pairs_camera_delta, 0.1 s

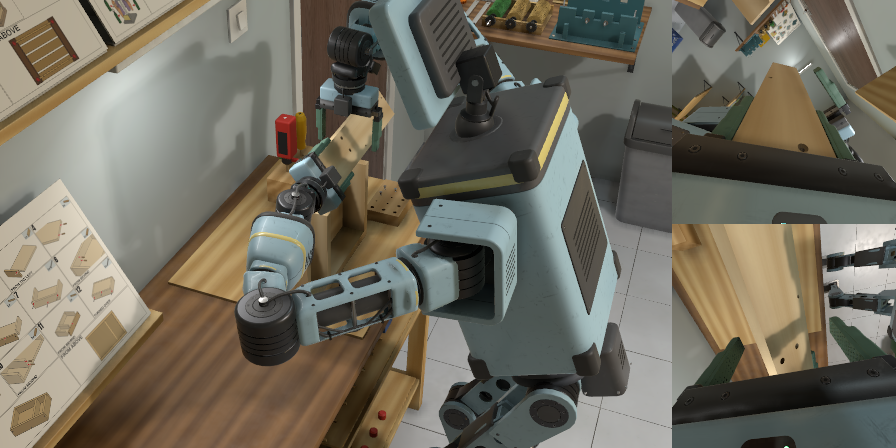R 26 -179 1838, -1 81 59, 93 23 -30, 110. L 0 -130 1791, 38 -53 76, -56 -78 -27, 75. Base. Camera 1281, 0 -81 -58

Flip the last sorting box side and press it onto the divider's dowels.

R: position x=-1 y=+2 z=-4 rotation rx=-0.1 ry=+0.0 rz=+0.1 | L: position x=+0 y=-1 z=-1 rotation rx=+10.6 ry=-13.6 rz=+19.1 grip=-10 | base forward=+0 left=+0 turn_left=+0.0
